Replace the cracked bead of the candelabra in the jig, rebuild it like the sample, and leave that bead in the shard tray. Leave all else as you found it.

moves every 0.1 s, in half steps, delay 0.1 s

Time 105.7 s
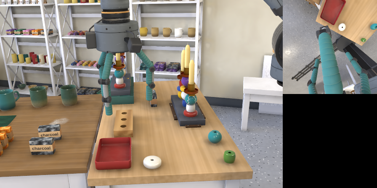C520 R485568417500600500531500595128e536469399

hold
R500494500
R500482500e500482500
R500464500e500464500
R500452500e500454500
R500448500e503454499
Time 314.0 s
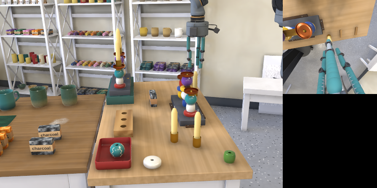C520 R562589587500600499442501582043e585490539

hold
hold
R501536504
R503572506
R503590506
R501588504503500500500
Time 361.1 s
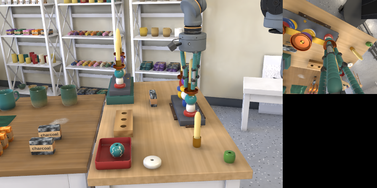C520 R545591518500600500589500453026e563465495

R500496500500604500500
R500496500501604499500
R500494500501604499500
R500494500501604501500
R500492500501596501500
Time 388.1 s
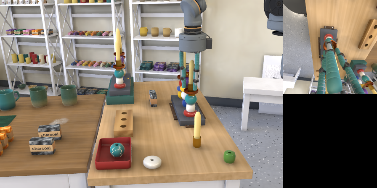C520 R545591518500600500435500424041e564468490

R500464500
R501448499
R501440499
R500438500
R500438500
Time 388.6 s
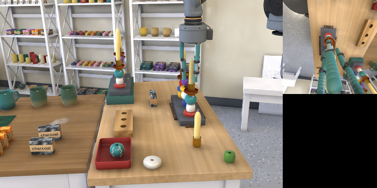C520 R545581518500600500435500424041e567461486

R500438500
R500438497
R500438500
R499440499500496500500
R494448494500476500500
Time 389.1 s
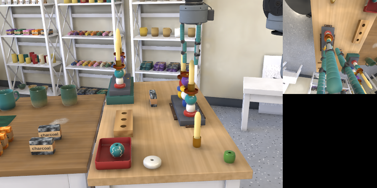C520 R545564518500600500435500424041e572453479

R490462487499452499500
R482478476499422499500
R477494464500400500500
R474512450500390500500
R476526440500388500500
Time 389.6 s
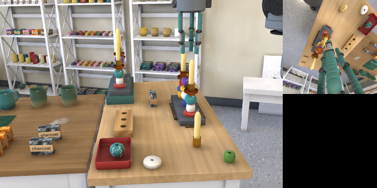C520 R542555513500600501483501401041e574449474

R480538436499388499500
R483544436497386500500
R489548436499386501500
R493548438499388501500
R499548438500388500500
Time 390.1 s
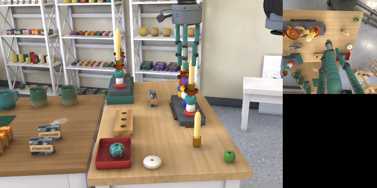C520 R537565496500600500577500436041e568449469

R501550441500388500500
R507550441497388500500e472514485
R510548441497388500500
R513542444499388501500
R514536451500388500500
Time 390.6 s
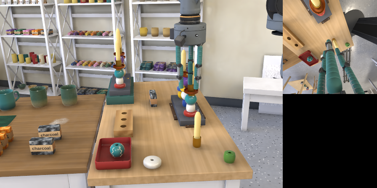C520 R538579480501600500594499535041e561452465

R517530459500390500500
R516526465499388499500
R515520472499388499500
R513516479497392500500
R512514486499412499500
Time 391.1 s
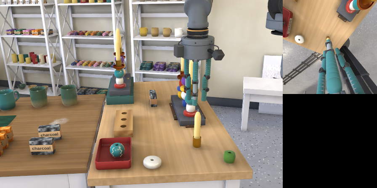C520 R541587469500600501516499599041e554455462

R507510493499436499500
R503506494500466500500
hold
hold
hold
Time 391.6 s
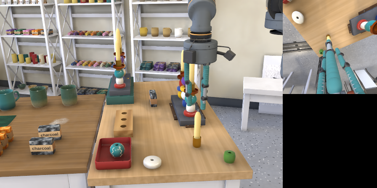C520 R543589466500600500466500594041e552456463

hold
R500512503e496512496
R500524503e493524493
R501528499
R499526501
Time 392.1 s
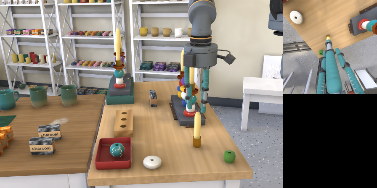C520 R543592466500600500467500594041e551459462

R500524503
R500526503
R499546501
R497570500
R500580500
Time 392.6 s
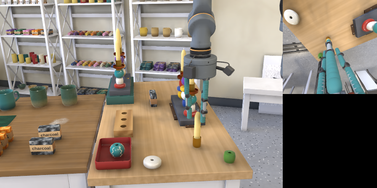C520 R543603467500600500467500594041e551468462

R500576500
R499564501
R499552501
R499536501
R500524500
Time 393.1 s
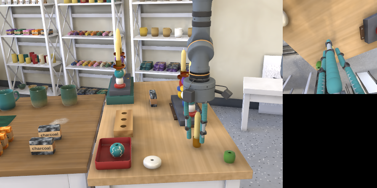C520 R544621467500600500467500594041e550487461

R500512500
hold
hold
R499500499500500500481
hold
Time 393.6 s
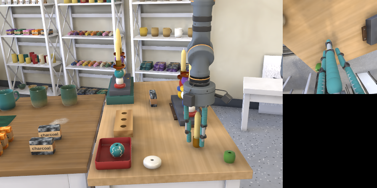C520 R543623467500600500467500594041e551490461

R500500500
hold
hold
hold
hold
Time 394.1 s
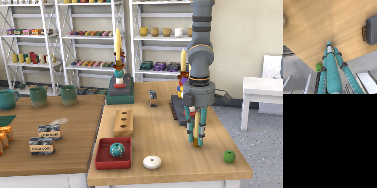C520 R543623467500600500467500594026e550490461

R500500500500500500495
hold
hold
hold
hold
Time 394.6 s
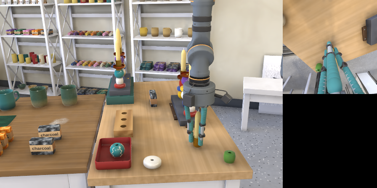C520 R543623467500600500467500594026e550490461

R500486500
R496472501500498500500
R480458511500494500500
R466450519500490500500
R466462522499490499500
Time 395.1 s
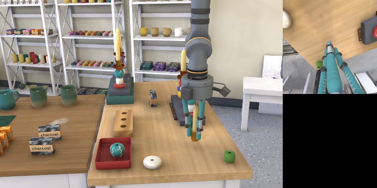C520 R541616468500600501464499593026e549485461

R474478519499492499500
R478486518500492500500
R478484515499492501500
R478484515499492501500
R476486518499492501500
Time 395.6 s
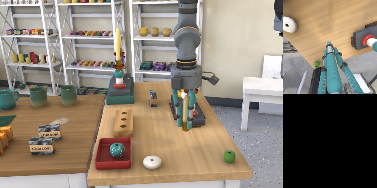C520 R533610473500600500457500590026e542478467

R478486518500492500500
R480484519500492500500
R480484519499490501500
R477484519499490501500
R477484522497490500500
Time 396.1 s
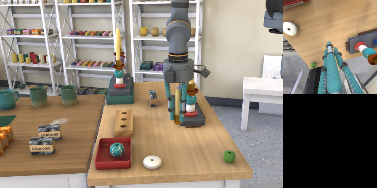C520 R527606479500600501450499587026e539474473

R477484522497492500500
R477482525499490501500
R469470546501484501500
R461456573501478501500
R465448591500474500500
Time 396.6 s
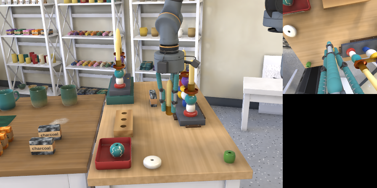C520 R520600488500600501440500580026e542472478

R476446600499472501500
R493448600499472501500
R510448598501474501500
R530452596501474501500
R544454593500472500500
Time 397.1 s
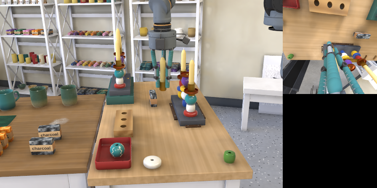C520 R517587512500600500424500565026e551468492

R557458586500472500500
R566462581501472499500
R573470568501474499500
R574476557500474500500
R565486543500478500500
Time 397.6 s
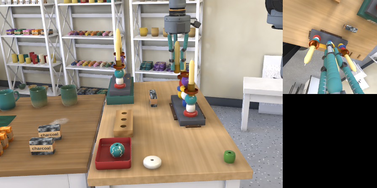C520 R535576536500600500409500542026e566463505

R553494530501482499500
R532508516501490499500
R511518506
R500520500
R497514500
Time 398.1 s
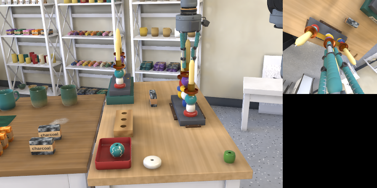C520 R545577542500600500405500531026e574461510

R500508500500500500500
hold
hold
hold
R499502499
R500506500
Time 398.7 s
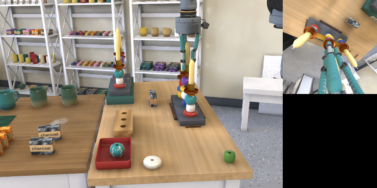C520 R544579542500600500405500531026e573462511

R500510500
R500512500
hold
hold
R500502500500512500500
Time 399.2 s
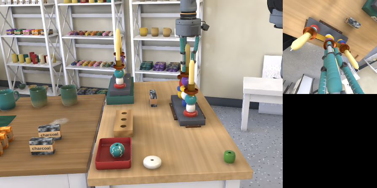C520 R544581542500600500405500532026e572463512

R500502500500528500500
R500502500500562500500
R500502500500592500500
R500502500500608500500
R500502500500612500500
